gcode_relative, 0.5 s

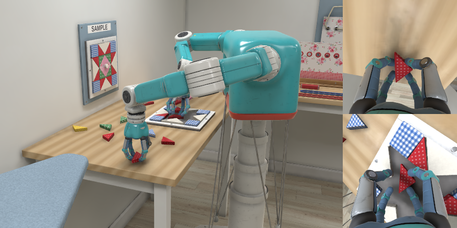R 333 -92 37, 18 38 -91, -41 -81 -42, 48, tips 0 -30 123, 31 0 123, 0 31 123, -31 0 123. L 444 356 22, 0 0 -100, -74 -67 0, 29, tips 0 23 122, 20 0 121, 0 -20 121, -23 0 122. Base. Camera 265 1468 535, 5 -95 -31, -100 -6 1

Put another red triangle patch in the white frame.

T1 G91 G1 X30.3 Y27.4 Z0.0 A0.4 B-0.2 C0.0 S47.7
T2 G91 G1 X0.1 Y-1.9 Z22.2 A0.0 B0.0 C0.0 S14.4
T2 M100 (thumb) 0.0 -0.1 -1.2
T2 M100 (index) -0.2 1.0 -0.1
T2 M100 (middle) 0.0 1.0 -1.0
T2 M100 (ring) 1.0 1.0 -1.0
